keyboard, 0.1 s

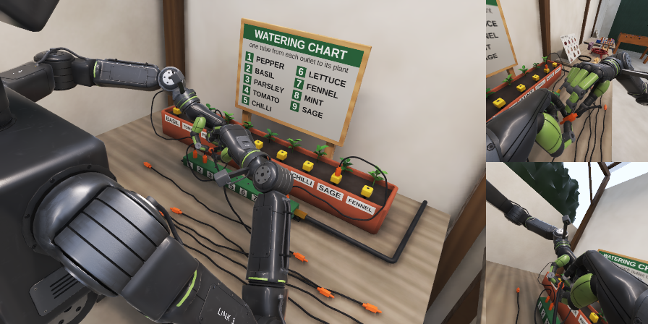R -38 432 704, -48 63 61, -22 -76 61, 16, tips 15 26 125, 15 69 125, 6 44 74, -10 40 66, -21 39 60. L -45 460 717, 7 75 -66, -99 -1 -12, 2, tips 18 -34 106, 18 -58 109, 6 -44 63, -10 -43 56, -22 -42 51. Base. Camera 664, 4 56 83, 100 -8 0

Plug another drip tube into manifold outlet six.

R> a1 f2 w2 x5 L> x2
